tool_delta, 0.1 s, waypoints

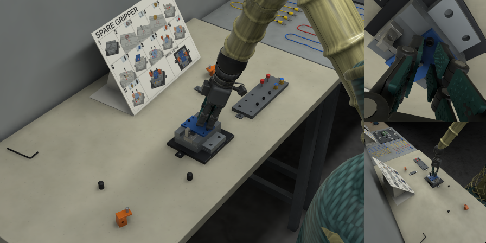R 76 1079 1345, -29 96 3, -7 1 -100, 16. Base. Camera 1164, 0 63 78, 100 0 0

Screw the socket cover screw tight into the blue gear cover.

R503506499484500449500 B500500500
